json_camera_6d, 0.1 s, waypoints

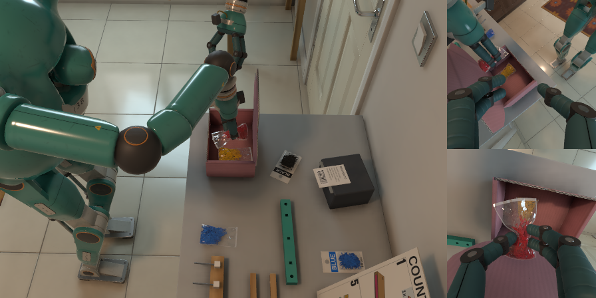R 22 -50 1210, 13 60 79, -22 -76 61, 13, tips 0 -15 145, 12 14 146, -12 15 146. L -4 -231 1241, -23 94 26, -73 -35 59, 47, tips 0 33 145, 12 -31 147, -12 -31 147. Base. Camera 1073, 0 -60 -80
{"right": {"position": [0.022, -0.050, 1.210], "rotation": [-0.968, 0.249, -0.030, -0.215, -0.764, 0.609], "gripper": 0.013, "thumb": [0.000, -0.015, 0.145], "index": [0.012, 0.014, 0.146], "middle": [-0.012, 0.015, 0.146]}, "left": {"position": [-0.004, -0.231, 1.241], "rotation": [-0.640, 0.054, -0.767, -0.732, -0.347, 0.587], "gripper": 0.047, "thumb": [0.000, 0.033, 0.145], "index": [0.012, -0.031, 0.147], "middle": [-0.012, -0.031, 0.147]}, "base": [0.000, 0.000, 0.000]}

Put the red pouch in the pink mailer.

{"right": {"position": [0.021, -0.071, 1.225], "rotation": [-0.986, 0.157, 0.062, -0.087, -0.785, 0.613], "gripper": 0.000, "thumb": [0.000, -0.014, 0.144], "index": [0.012, 0.012, 0.146], "middle": [-0.012, 0.012, 0.145]}, "left": {"position": [-0.003, -0.254, 1.248], "rotation": [-0.534, 0.002, -0.846, -0.811, -0.285, 0.511], "gripper": 0.047, "thumb": [0.000, 0.033, 0.145], "index": [0.012, -0.031, 0.146], "middle": [-0.012, -0.031, 0.147]}, "base": [0.000, 0.000, 0.000]}
